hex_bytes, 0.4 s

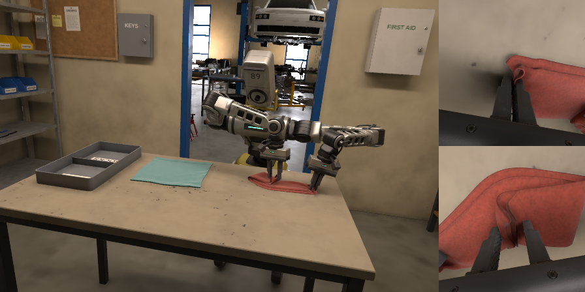R 254 464 1151, 8 100 -6, -81 10 58, 31. L 400 483 1098, -22 98 2, -97 -22 11, 4. Base. Camera 1318, 2 29 96, 100 -6 0

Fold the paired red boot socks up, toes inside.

84586F68E7EC7F97D5B9880087178F81D7E6851FFF800800800
